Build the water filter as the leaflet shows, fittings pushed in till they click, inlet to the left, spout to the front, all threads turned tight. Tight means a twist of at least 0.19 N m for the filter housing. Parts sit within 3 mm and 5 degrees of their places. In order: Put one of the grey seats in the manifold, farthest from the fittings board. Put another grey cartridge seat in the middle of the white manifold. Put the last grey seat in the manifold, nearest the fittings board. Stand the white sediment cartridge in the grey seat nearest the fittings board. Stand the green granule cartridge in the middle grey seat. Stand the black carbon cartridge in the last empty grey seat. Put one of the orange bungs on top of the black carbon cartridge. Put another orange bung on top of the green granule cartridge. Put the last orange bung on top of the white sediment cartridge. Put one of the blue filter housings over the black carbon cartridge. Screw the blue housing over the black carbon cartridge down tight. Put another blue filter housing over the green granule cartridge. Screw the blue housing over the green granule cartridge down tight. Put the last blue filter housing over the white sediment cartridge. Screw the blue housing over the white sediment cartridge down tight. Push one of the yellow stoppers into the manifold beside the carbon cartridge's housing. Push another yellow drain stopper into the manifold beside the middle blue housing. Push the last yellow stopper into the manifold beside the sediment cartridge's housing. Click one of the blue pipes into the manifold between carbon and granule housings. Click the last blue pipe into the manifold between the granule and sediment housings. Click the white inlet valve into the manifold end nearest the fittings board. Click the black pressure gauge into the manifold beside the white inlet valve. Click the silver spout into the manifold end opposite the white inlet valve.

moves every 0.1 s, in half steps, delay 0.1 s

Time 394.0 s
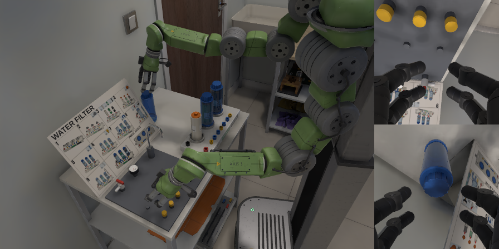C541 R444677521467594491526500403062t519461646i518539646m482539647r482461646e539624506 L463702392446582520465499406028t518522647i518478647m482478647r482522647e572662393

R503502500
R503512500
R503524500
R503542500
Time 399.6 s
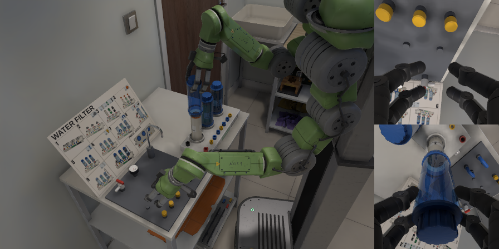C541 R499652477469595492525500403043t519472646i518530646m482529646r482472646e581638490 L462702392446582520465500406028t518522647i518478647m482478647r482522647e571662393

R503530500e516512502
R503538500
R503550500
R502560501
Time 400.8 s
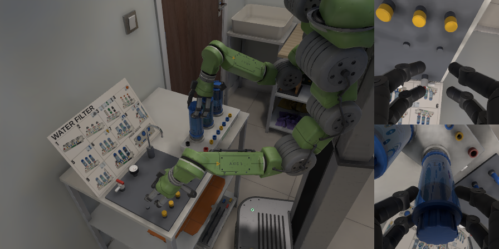C541 R500682477469595492525500403043t519472646i518530646m482529646r482472646e590652491 L463702392446582520465500406028t518522647i518478647m482478647r482522647e572661393

R502510501
hold
R503500500
hold
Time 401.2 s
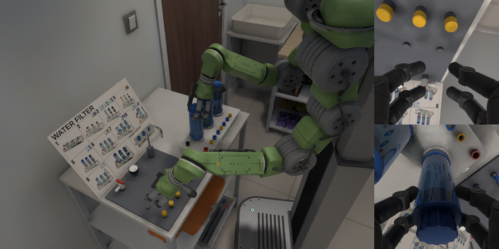C541 R499685477469595492525500403043t519471646i518530646m482528646r482472646e590653491 L463702392446582520465500406028t518522647i518478647m482478647r482522647e571661393

R503500500499502502500
R503500500499518502500i501475492m501476492r501523493
R503500500500540500500
R502500497500560500500
R502500497500572500500
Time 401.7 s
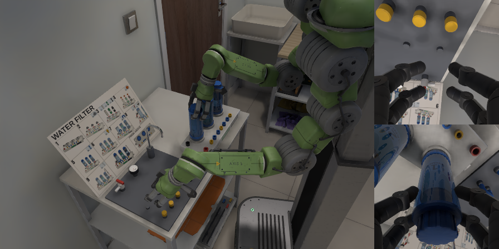C541 R500685477468595496511500401043t519471646i518530646m482529646r482472646e590654491 L463702392446582520465500406028t518522647i518478647m482478647r482522647e571661393

R502500497500576500500
R502500497500578500500
R501500498500578500500
R501500498500576500500i501475492m501476492r501523493
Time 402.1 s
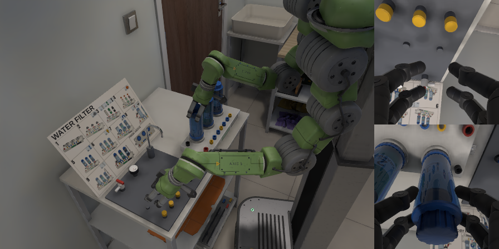C541 R500685477471595514457500410043t519471646i518530646m482528646r482472646e586654489 L462702392446582520465499406028t518522647i518478647m482478647r482522647e571661393

R501500498499566502500i501475492m501476492r501523493
R501500498499550502500i501475492m501476492r501523493
R501500498500528500500i501475492m501476492r501523493
Ri501475492m501476492r501523493
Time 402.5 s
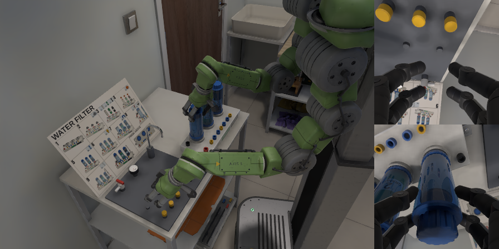C541 R500685477480595526420499440043t519471646i518530646m482529646r482472646e580653486 L462702392446582520465500406028t518522647i518478647m482478647r482522647e572661393

Ri501475492m501476492r501523493
Ri501475492m501476492r501523493
R503498500500500500500i501475492m501476492r501523493
Ri501475492m501476492r501523493
Rt499516495i501475492m501476492r501523493
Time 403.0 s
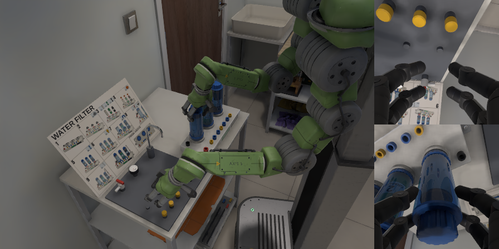C541 R499685476482595527417500444043t519471646i518530646m482528646r482472646e579652485 L462702392446582520465500406028t518522647i518478647m482478647r482522647e572661393

Ri501475492m501476492r501523493
Ri501475492m501476492r501523493
Ri501475492m501476492r501523493
Ri501475492m501476492r502523493
Ri501475492m502476492r502523493
Ri501476492m501477492r501522493
Rt500508498i501488497m501489497r501511497
R503500500t500499500i500500501m500500501r500500501
Ri500501500m500501500r500499500
Rt500499500i500501500m500501500r500499500
Rt500498500i500502500m500502500r500499500
Rt500497500i500503500m500503500r500498500
R502500501t500495500i500504500m500506500r500495500
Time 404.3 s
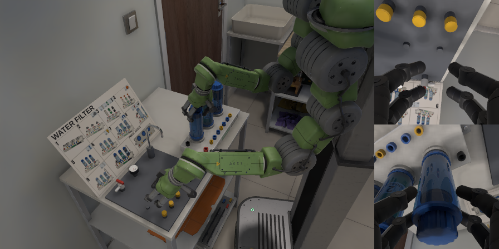C541 R500685476482595527418500443049t519468646i518533647m482532647r482468647e579652485 L463702392446582520465500406028t518522647i518478647m482478647r482522647e572661393

Ri500503500m500504500r500495500
Rr500497500
hold
Rt499500500
hold
R503498502498482499500
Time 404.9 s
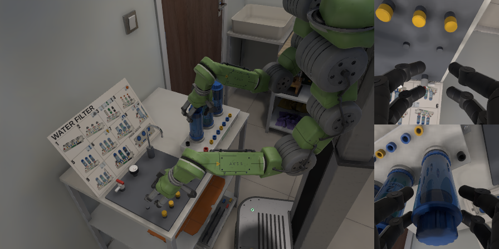C541 R500685476482595527418500443056t519464646i518536647m482536647r482464647e579652485 L463702392446582520465500406028t518522647i518478647m482478647r482522647e572661393

R503496502495454496500
R505492504493426492500
R503488505492404488500
R501484506491392483500
